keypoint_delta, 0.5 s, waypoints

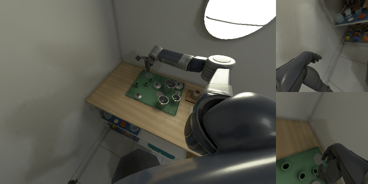R 71 527 629, 0 100 0, -14 0 99, 4, tips 17 33 107, 18 61 108, 6 43 74, -10 40 66, -21 39 60. L -377 858 -125, 0 100 1, 50 0 -87, 96, tips 15 12 123, 21 -106 124, 4 -106 125, -13 -107 122, -28 -104 102. Base. Camera 1491, 0 80 60, 100 0 0

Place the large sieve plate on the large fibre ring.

R498501502501500495500500504t500500500i500500500m500500500r500500500l500500500 L499501501500499500500500500 B578555370
